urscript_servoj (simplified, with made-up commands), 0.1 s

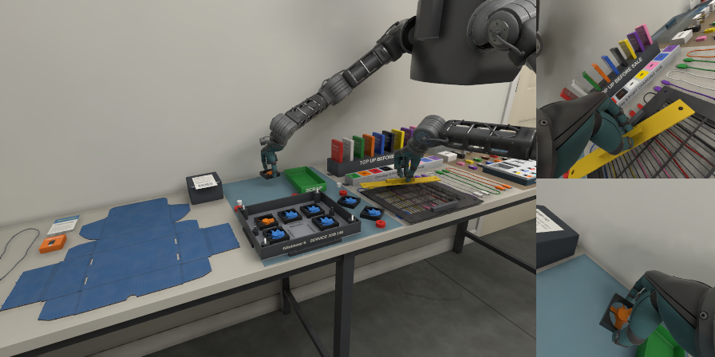R joints 54 6 -70 53 19 -97 116, 620 -127 867, -1 -1 -100, 32 -95 0, 36, tips 14 11 124, 15 81 125, 6 45 63, -10 43 56. L joints -20 45 -42 136 39 -58 -41, 160 62 864, 0 -3 -100, 1 100 -3, 7, tips 14 -35 124, 23 -57 125, 6 -58 125, -10 -43 56. Torso joints 451. Base. Camera 744 959 1292, -10 -92 -38, -99 13 -6
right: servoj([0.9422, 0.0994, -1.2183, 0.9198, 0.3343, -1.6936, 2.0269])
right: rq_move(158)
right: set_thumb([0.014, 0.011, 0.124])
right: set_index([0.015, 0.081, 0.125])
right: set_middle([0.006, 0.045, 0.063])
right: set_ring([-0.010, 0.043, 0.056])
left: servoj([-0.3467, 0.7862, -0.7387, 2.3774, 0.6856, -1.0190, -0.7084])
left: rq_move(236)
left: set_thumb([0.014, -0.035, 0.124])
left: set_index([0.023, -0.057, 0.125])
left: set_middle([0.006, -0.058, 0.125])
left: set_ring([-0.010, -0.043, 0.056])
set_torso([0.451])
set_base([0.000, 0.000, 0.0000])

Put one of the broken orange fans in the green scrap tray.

right: servoj([0.9423, 0.1002, -1.2184, 0.9196, 0.3333, -1.6913, 2.0271])
right: rq_move(199)
right: set_thumb([0.015, 0.030, 0.122])
right: set_index([0.016, 0.062, 0.123])
left: servoj([-0.3473, 0.7868, -0.7379, 2.3786, 0.6845, -1.0182, -0.7083])
left: rq_move(255)
left: set_thumb([0.016, -0.049, 0.120])
left: set_index([0.022, -0.048, 0.122])
left: set_middle([0.005, -0.052, 0.122])
set_base([-0.053, -0.012, 0.0000])
